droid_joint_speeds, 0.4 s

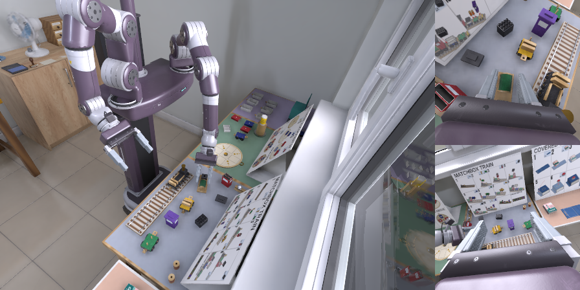R joints 78 -15 64 125 -77 -56 -172, 283 -364 314, 84 -6 -54, -9 -100 -3, 94. L joints -33 54 56 60 138 35 11, 414 -142 56, 27 -63 -73, -92 -40 0, 41. Torso joints 797. Base. Camera 737 -719 891, -32 66 -68, 86 50 9

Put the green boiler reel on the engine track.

[0.00, 0.00, 0.00, 0.00, 0.00, 0.00, 0.00, 0.00, 0.00, 0.21, -0.04, -0.16, 0.02, 0.01, -0.02, 0.56, 0.000, 0.000, 0.000, 0.000]
